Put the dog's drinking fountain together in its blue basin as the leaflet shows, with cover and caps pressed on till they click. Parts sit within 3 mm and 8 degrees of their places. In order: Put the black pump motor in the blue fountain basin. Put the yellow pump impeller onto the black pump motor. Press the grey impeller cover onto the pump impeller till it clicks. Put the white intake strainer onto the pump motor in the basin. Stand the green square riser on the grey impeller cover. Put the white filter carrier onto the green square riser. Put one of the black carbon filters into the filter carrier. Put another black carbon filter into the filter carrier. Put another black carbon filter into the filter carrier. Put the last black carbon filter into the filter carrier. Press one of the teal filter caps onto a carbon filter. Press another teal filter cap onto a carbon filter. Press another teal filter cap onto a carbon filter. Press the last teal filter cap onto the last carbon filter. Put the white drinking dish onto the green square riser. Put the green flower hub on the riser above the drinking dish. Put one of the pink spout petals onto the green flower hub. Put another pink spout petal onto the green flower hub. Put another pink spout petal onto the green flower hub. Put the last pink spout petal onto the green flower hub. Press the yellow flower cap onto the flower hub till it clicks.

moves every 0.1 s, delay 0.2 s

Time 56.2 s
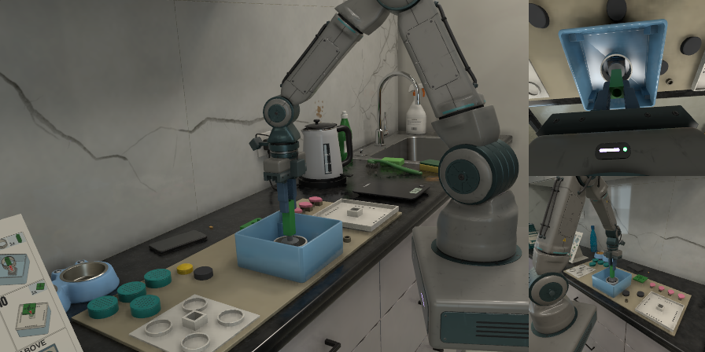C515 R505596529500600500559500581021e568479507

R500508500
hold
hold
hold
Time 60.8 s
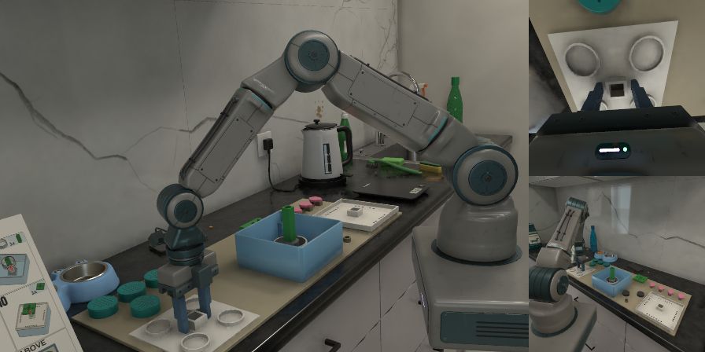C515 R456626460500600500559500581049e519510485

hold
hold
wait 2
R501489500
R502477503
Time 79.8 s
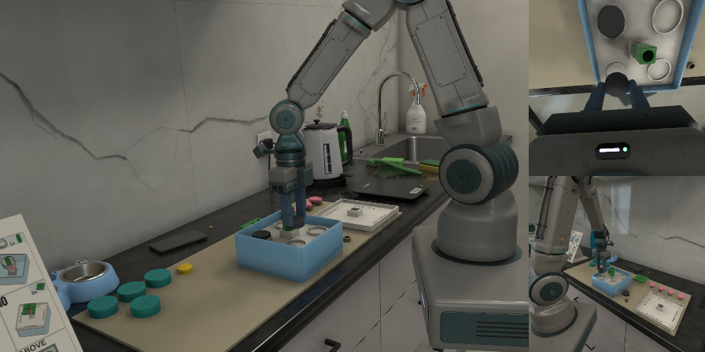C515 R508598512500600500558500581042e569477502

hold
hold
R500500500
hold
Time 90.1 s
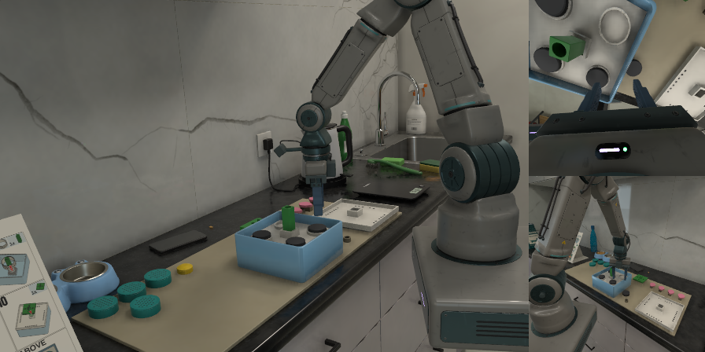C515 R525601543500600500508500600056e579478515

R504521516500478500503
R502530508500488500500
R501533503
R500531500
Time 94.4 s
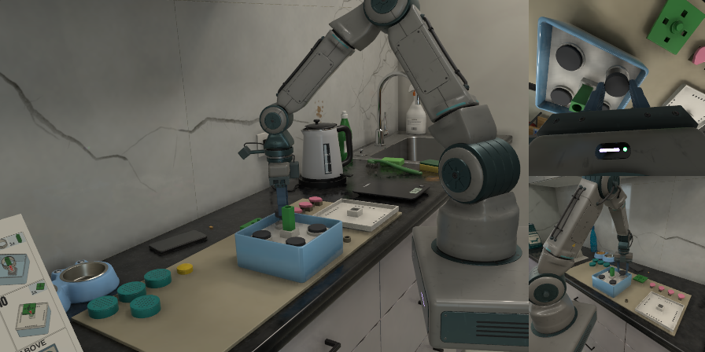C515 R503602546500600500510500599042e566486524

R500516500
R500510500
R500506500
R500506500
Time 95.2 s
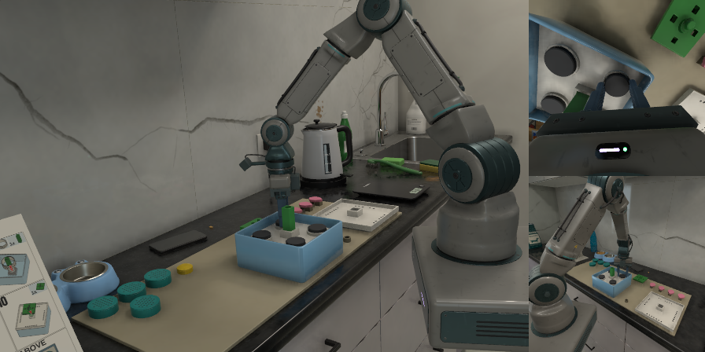C515 R503609546500600500510500599042e563489527

hold
hold
hold
hold
hold
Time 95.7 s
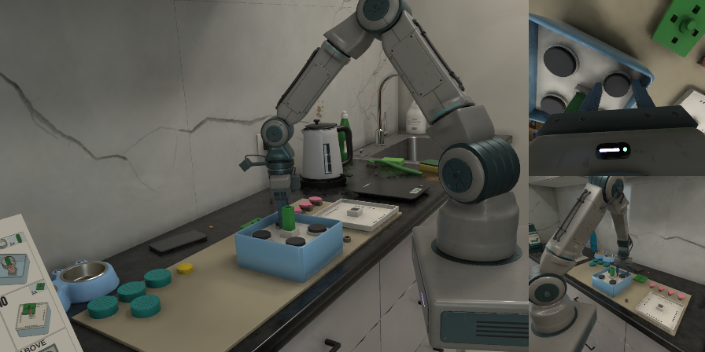C515 R503610546500600500510500599053e563489527

R498488499
R494479497500500500503
R481479490500499500500
R467487483500498500500
R456495478500498500500
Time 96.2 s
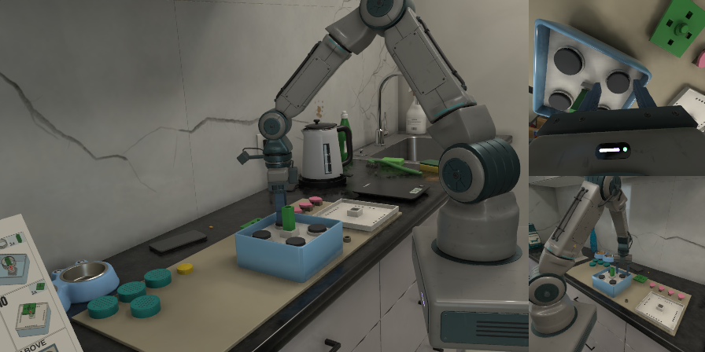C515 R501604545500600500510500599056e564488525

R453500476500498500505
R453503476500498500500
R453504476500497500503e468520499
R453504476e468522498
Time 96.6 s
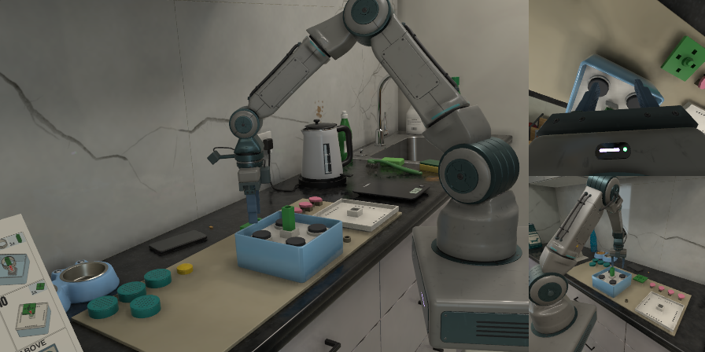C515 R482602536500600500507500600061e555491524

R453503477500498501503
R453503477500497501500
R453503477500497501503
R453503476500498500500
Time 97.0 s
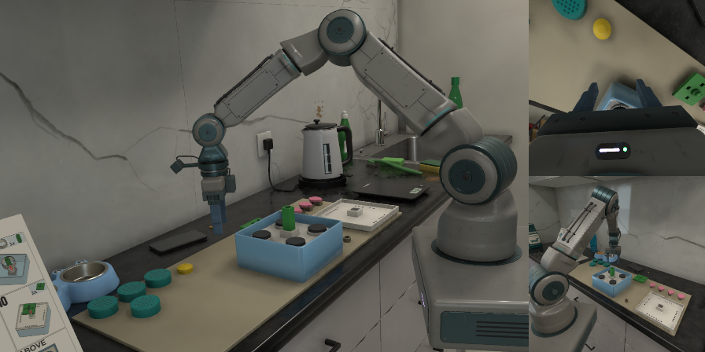C515 R462603526500600500503500600067e541500523

R453504476500498500503
R453506476500497501500
R456509477
R467517482501498501500
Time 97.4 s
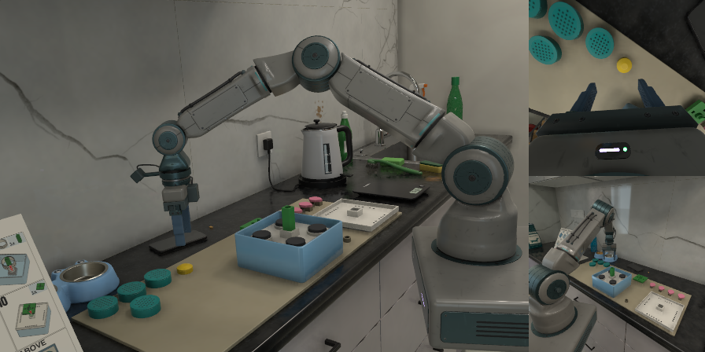C515 R442605516501600500500500600073e526513517

R478525489
R489526496
R496522499
R500513500
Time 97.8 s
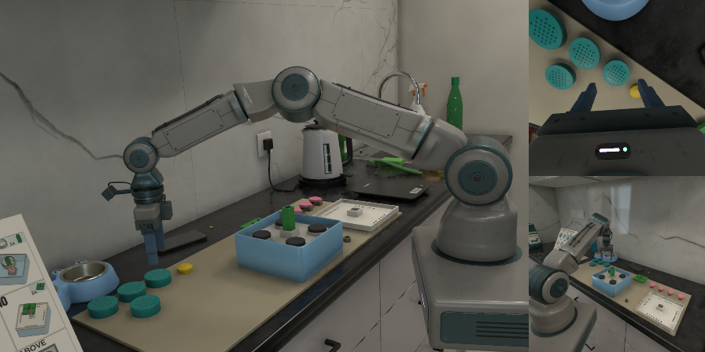C515 R429613510500600500497500600073e514527510

hold
hold
hold
R500508501
R499516500
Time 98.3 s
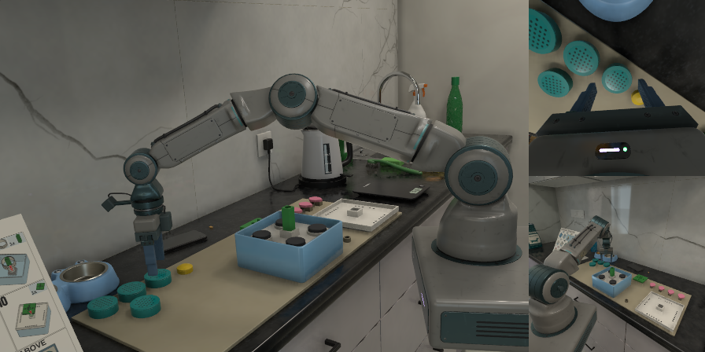C515 R429618510500600501497499600073e512531510

R499520500
R499517500e497512504
R500510500e498508504
R501504500499500500500
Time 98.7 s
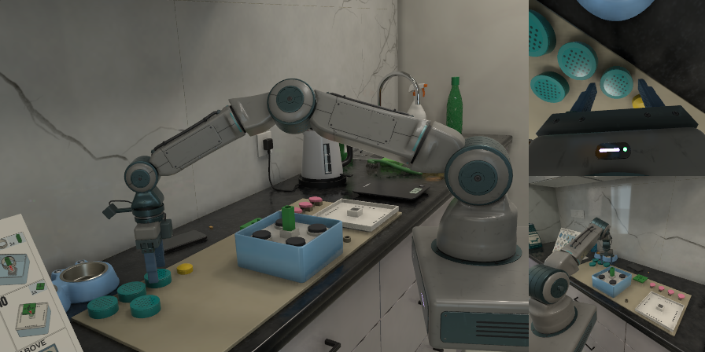C515 R428624510500600501497499600073e511535511

hold
R500499500500500500474
hold
R500500500
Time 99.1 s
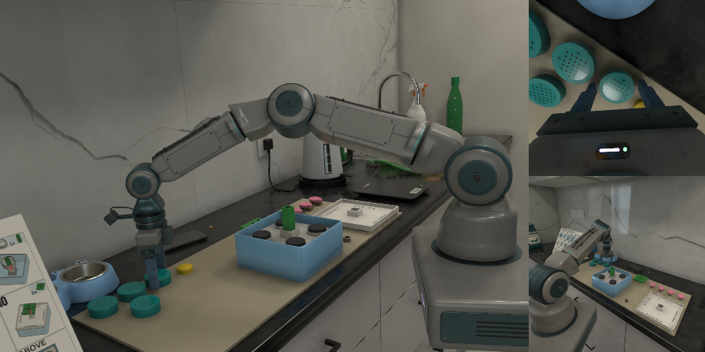C515 R429626510500600500497500600073e511535512

hold
hold
hold
R501489500
R503476501
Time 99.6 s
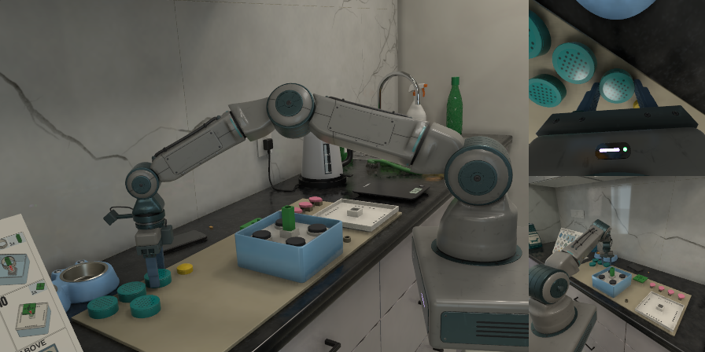C515 R428626510500600500497500600058e511535511

R511463504
R521460507500499500500
R534465510500498500500
R544474513500497499500
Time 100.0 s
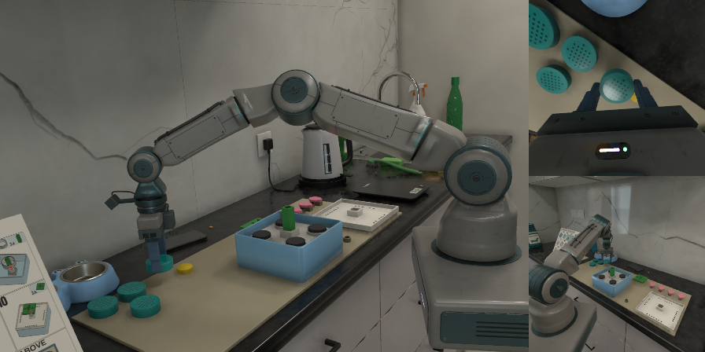C515 R431615511499600500497500600058e514529512

R549482514500497499500
R551486515500496499500
R551487514500496499500
R551487514499497499500e540469510
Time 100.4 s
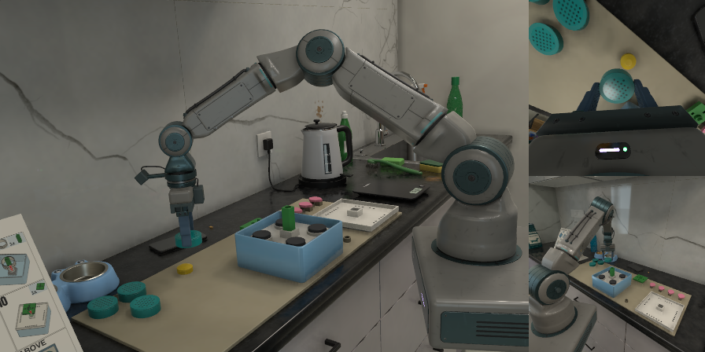C515 R453604517500600501492499600058e532506518

R551488514499497499500e541471508
R551488516500497499500e541473504
R550488515500497500500
R545491513500497500500
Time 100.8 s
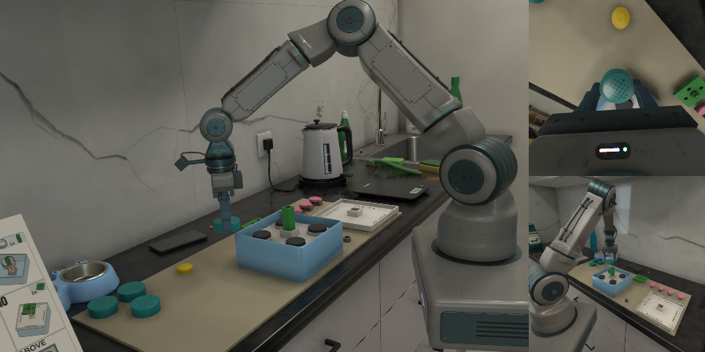C515 R472599522500600500488500599058e545496520

R531502509
R516511504500499499500
R505511502
hold
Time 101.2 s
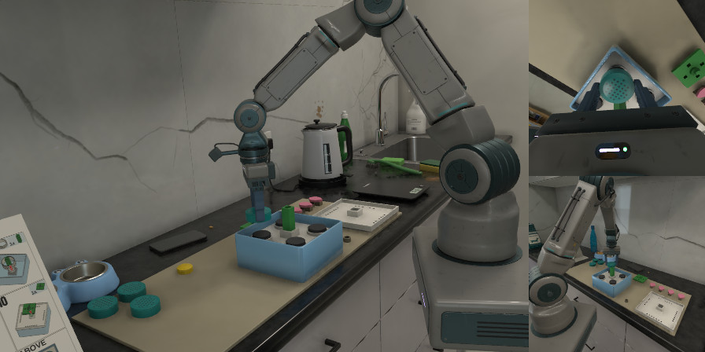C515 R488599526500600500485500599058e559487519

R500500500
hold
hold
hold
hold
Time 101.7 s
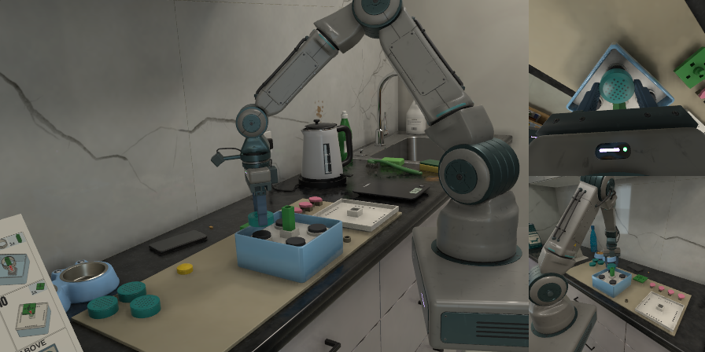C515 R489600526500600500484500599058e559487520

R500507500
R499514500
R499514500
R500511500
R500508500
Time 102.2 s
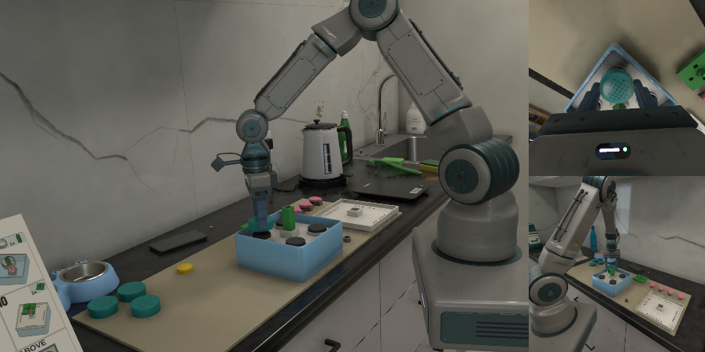C515 R488603526500600500484500599058e557489521

R500507500
R500508499
R500509499
R500508500
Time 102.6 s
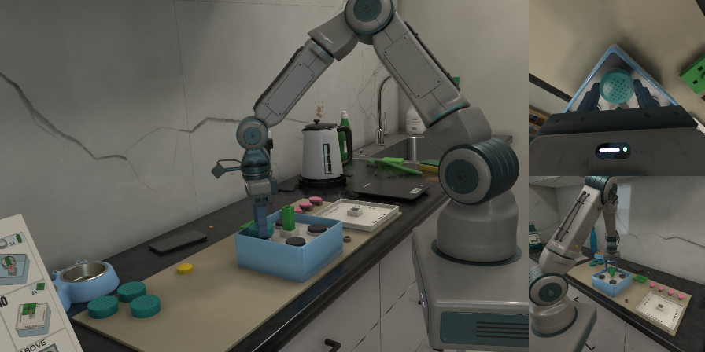C515 R488607526500600500485500599058e555490522

R500506500
R500503500
R500501500
hold
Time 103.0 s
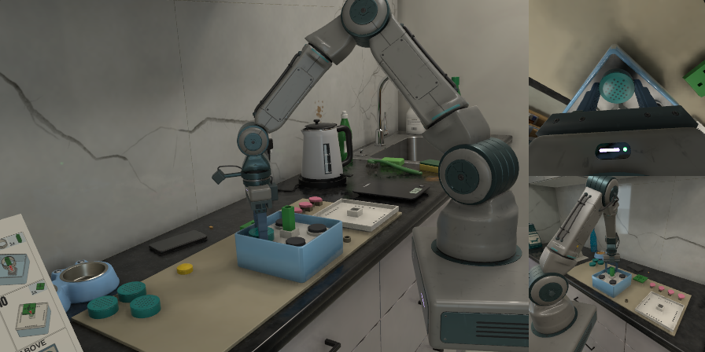C515 R488610526500600500484500599058e553492522

hold
R500503500
R500505500
R500507500
R500508500
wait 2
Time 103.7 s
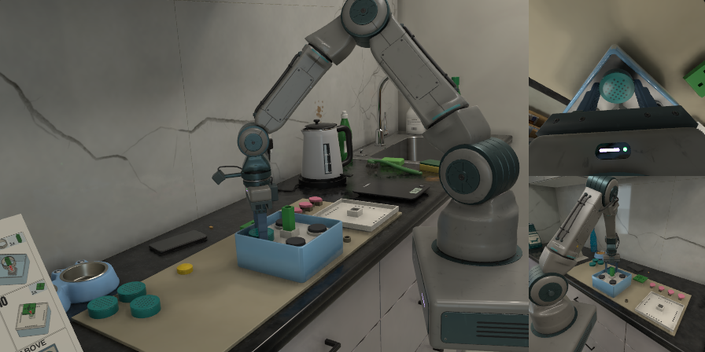C515 R488610526500600500485500599059e553492523

R500504500
R500501500499500500510
R500500500499500500507
hold
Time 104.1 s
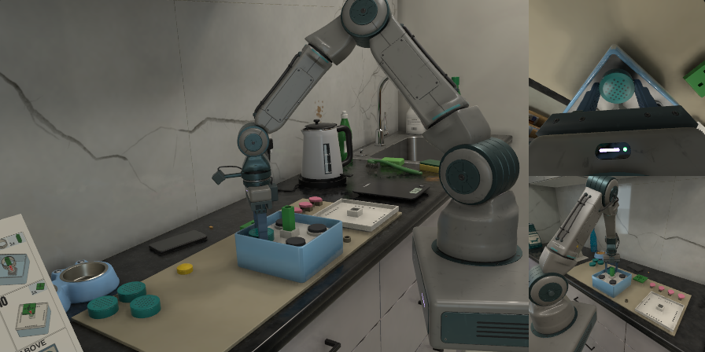C515 R488610526500600500485500599058e553492522

hold
hold
hold
R499488500
R496477498
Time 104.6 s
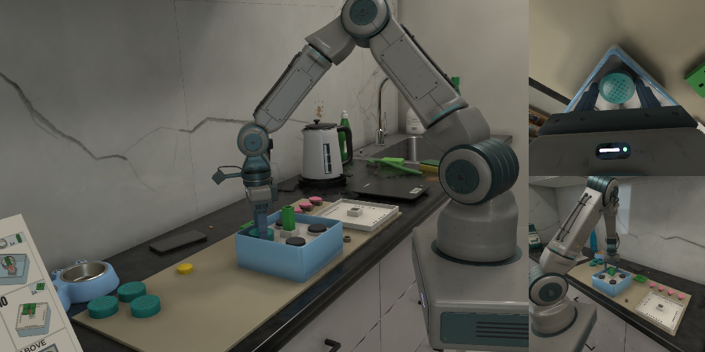C515 R488610526500600500485500599065e553492523

R482475489500500501500
R467483480500500502503
R456495474500499503500e476512496
R453504472500499503500
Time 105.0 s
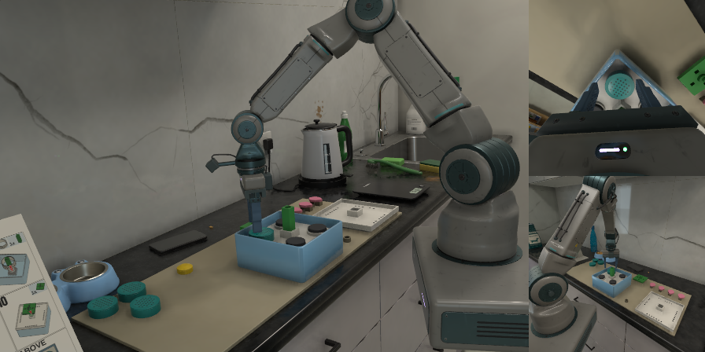C515 R483602523499600500485500599065e555490520

R452508472499500503500
R452509471499500504500
R452508471499500504500
R452508472500500504503
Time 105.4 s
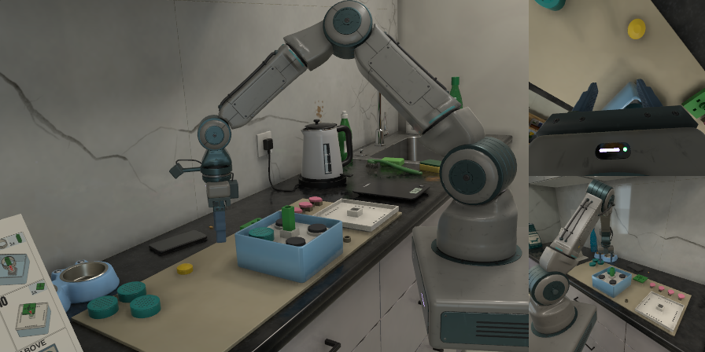C515 R460604510494600499484500599068e539499517

R452509472500500504500
R452509472499500504500
R452508473499500504500
R452508473500500504500
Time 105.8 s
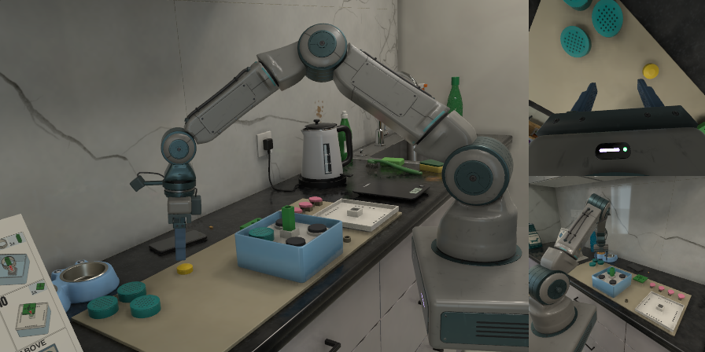C515 R440607499489599498484500599071e525510511

R452508471500500504500
R452508470499500504503
R452508472499500504500
R456510475
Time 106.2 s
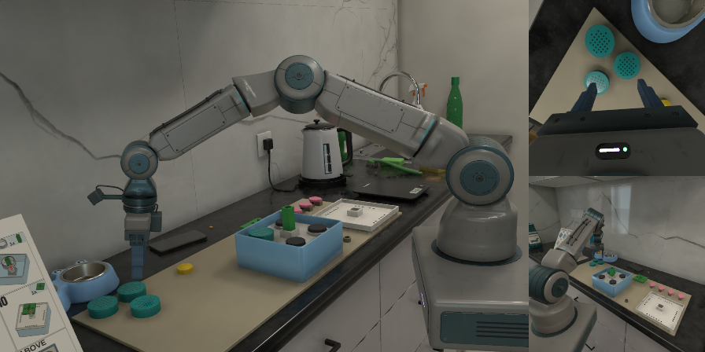C515 R422610489485599498484500599074e515522504

R470514483500500503500
R485518492
R495511500
hold
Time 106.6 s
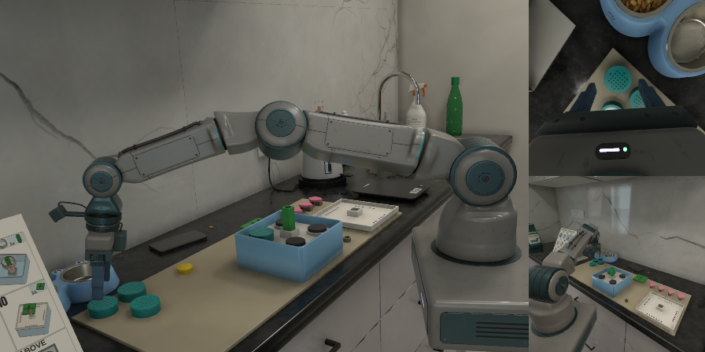C515 R406616479482598497484500599074e504542491

hold
hold
hold
R500508500
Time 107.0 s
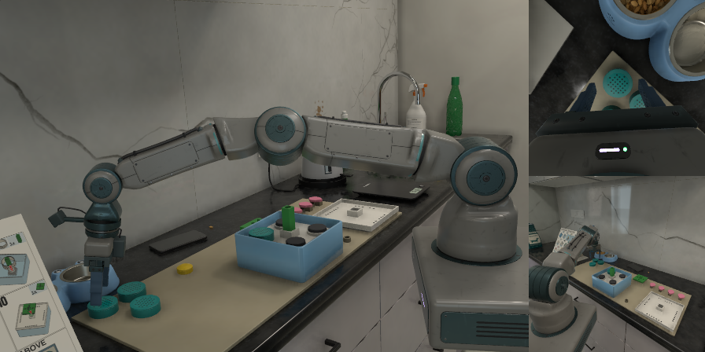C515 R406618480481598497484500599074e503545491

R500516501
R500520501
R500516500
R500509500
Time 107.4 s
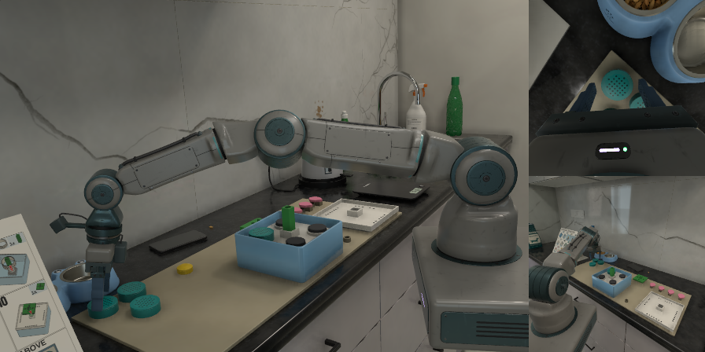C515 R406623480481598497484500599074e503547491

hold
hold
R500500500500500500472
hold
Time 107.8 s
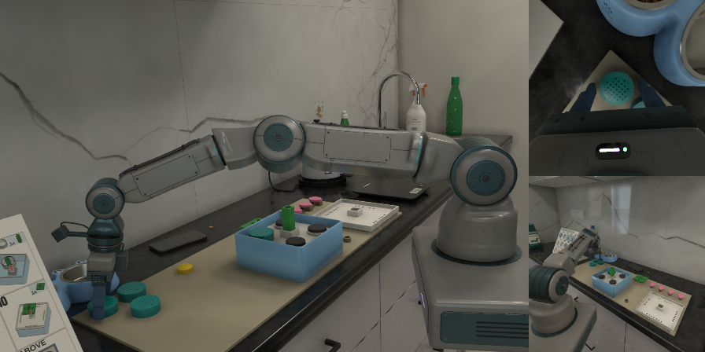C515 R406625480481598497484500599074e503549491

hold
hold
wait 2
R502488501
R506476503e506478510
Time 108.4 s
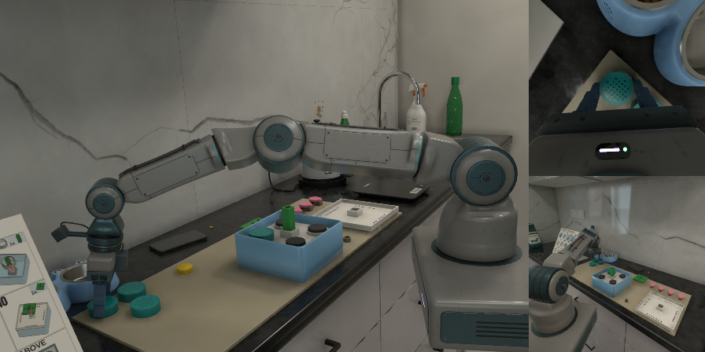C515 R406625480481598497484500599059e503549491

R519470509
R534473517
R544477522
R549481523
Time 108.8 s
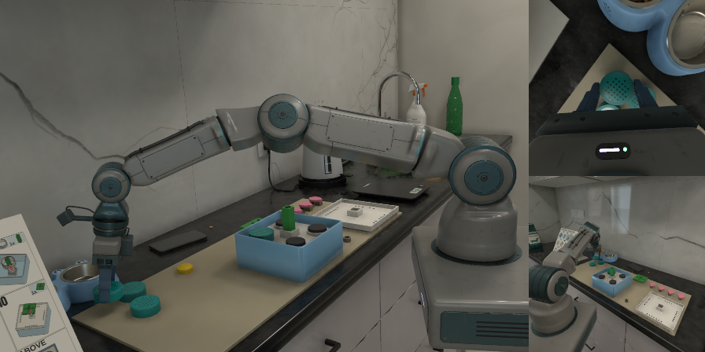C515 R411616482481598497484500599059e505539495

R551484523
R551484524
R550484523
R550484522e538465517
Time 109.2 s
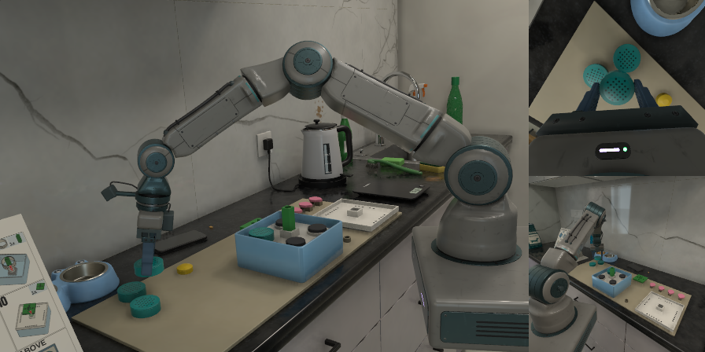C515 R431608492480598497484500599059e519515507

R550484523e540468516
R550484524e541470512
R549484523e542471508
R549484523e543473506
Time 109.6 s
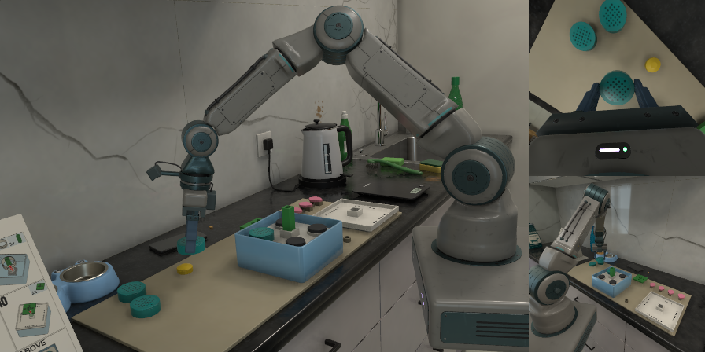C515 R453602501480598497484500599059e536499514

R549484524e544475503
R550484524500500499500e544477500
R549484523
R549484523
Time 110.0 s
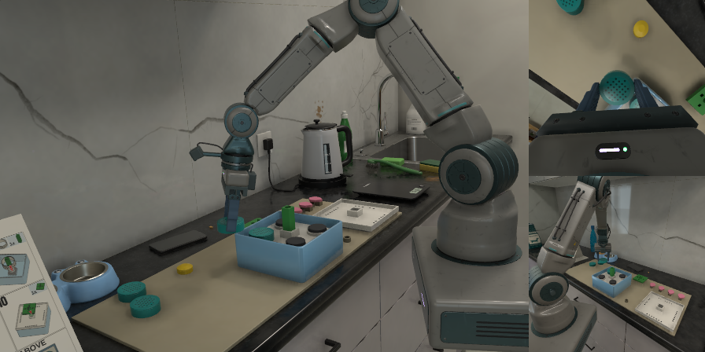C515 R474595511480598497484500599059e555487515

R549484523
R549484523
R549485523
R548487523
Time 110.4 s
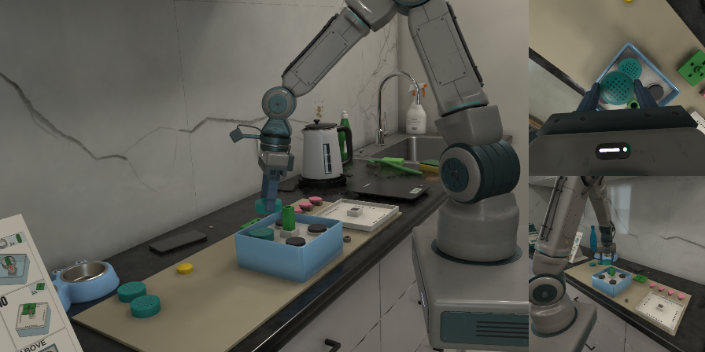C515 R496588520481598497484500599059e574478511

R543496521
R537508517
R525522512
R514530507
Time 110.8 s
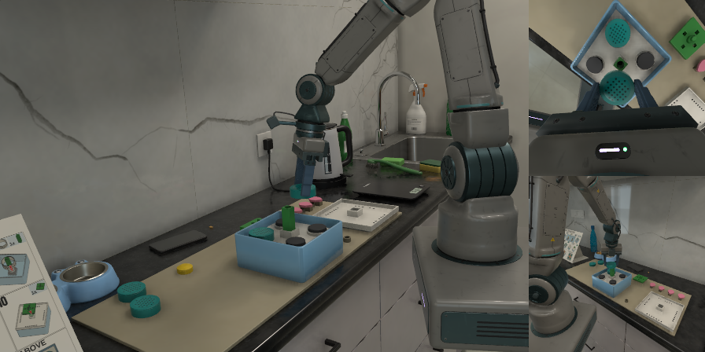C515 R517586530481598497484500599059e588472498

R506531504
R502526501
R500515499500500500500
R500505500
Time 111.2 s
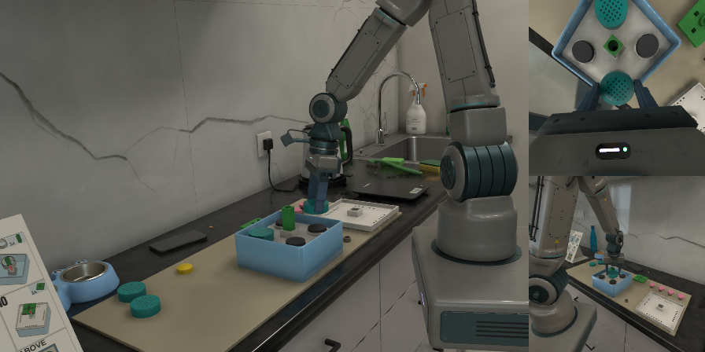C515 R521597532481598497484500599059e587474506

hold
hold
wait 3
R501510500
R501519501
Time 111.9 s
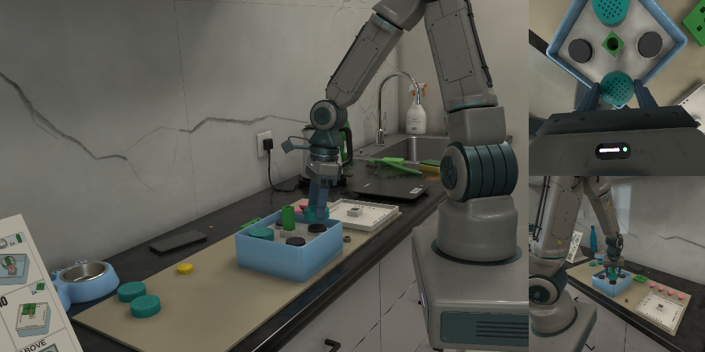C515 R521599531481598497484500599059e586476510

R500517501e493507517
R500510500e496505510
R501508499
R500509499
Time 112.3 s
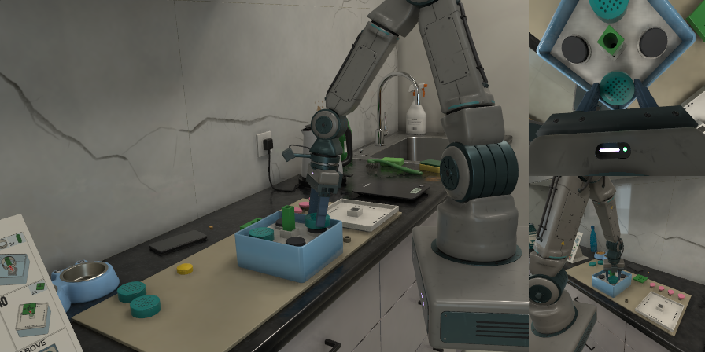C515 R521605532481598497484500599059e583478515

R499508500
R500506500
hold
R500501500
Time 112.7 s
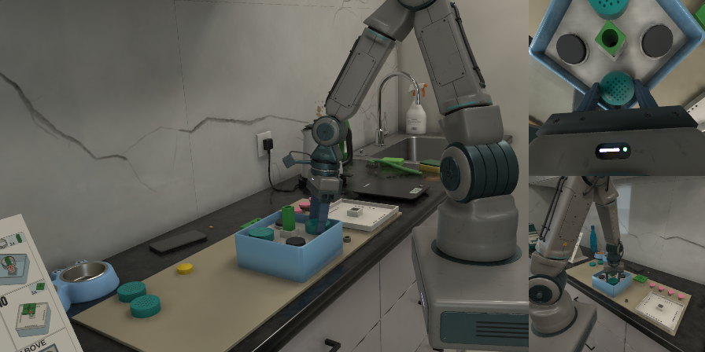C515 R521609532481598497484500599059e581479518

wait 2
R500502500
R500504500
R500506500
R500507500
hold
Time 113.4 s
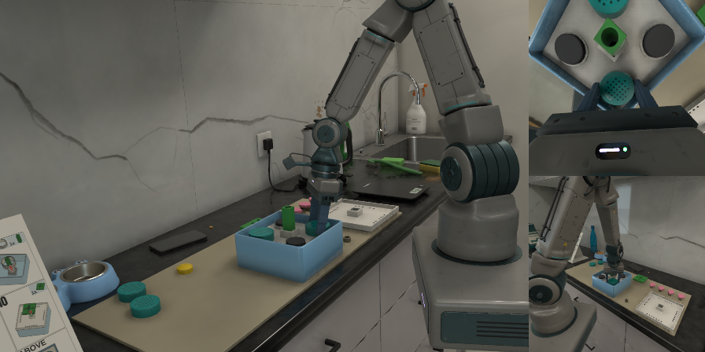C515 R521609532481598497484500599059e580480518

hold
R500503500
R500501500500500499510
R500500500500500500507
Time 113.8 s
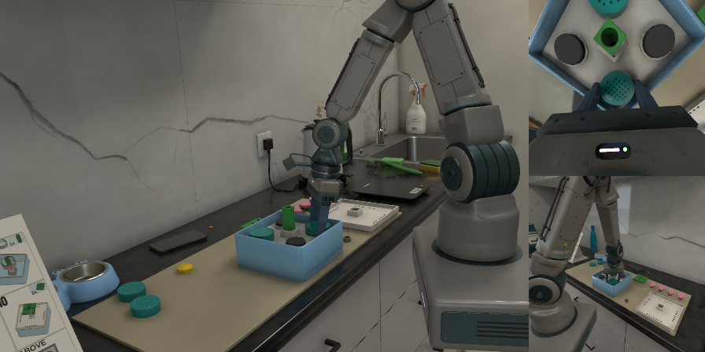C515 R521610532481598497484500599059e580480519

R500500500500500500500
hold
hold
hold
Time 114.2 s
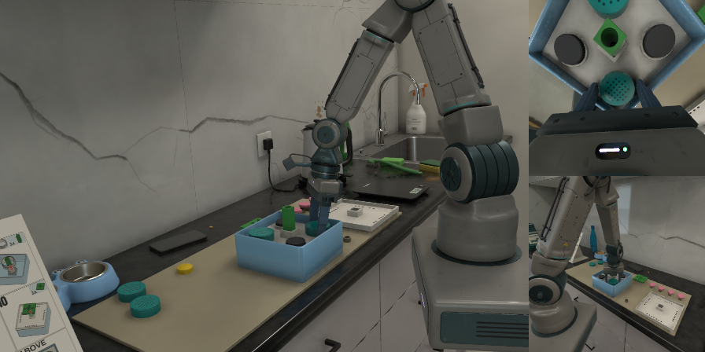C515 R521610531481598497484500599066e580480518

R500488500
R500475500
R499461500
R495455498500502500500
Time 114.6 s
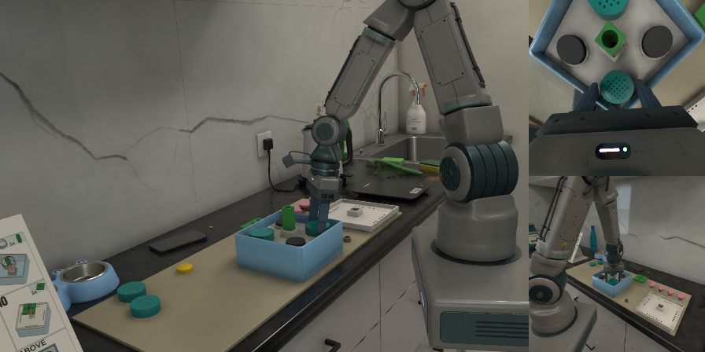C515 R521605532481598497484500599066e583478515

R481459493499506499500
R466470487499509498500
R455488485499512498500
R451503483500514498503
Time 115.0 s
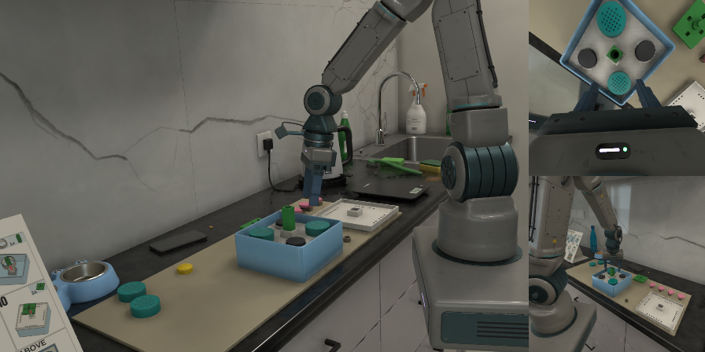C515 R516589530482598498490500599066e587473503

R450511482500515498500
R449513481499515499500
R450513481499514499500
R450513482500514499500
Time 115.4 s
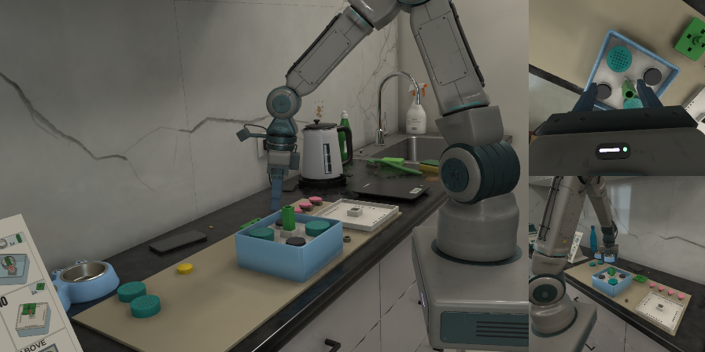C515 R492591522485599500513502599069e570479511

R450513482500515499500e455522504
R450513481500515499503
R450513482499515499500
R450513481499515498500
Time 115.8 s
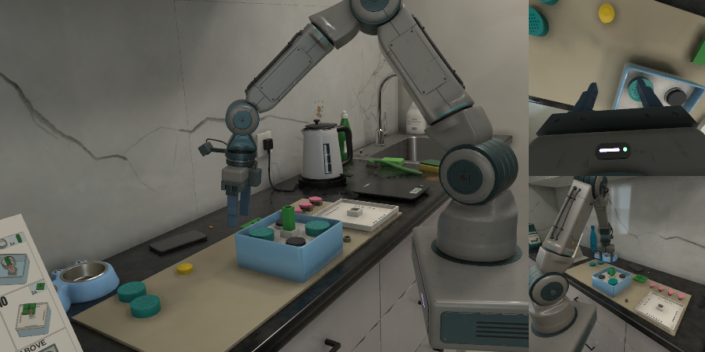C515 R474596515488599502531502595069e556486513

R450513481500514498500
R450513482500514499500
R450513482499514499500
R450513481499515499500
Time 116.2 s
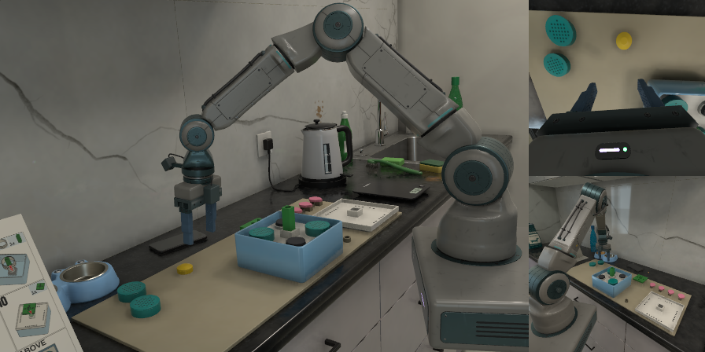C515 R452602508492600504551501586072e536498510

R450513481500515499500
R450513481500514499503
R455516483499513499500
R462519487499511499500
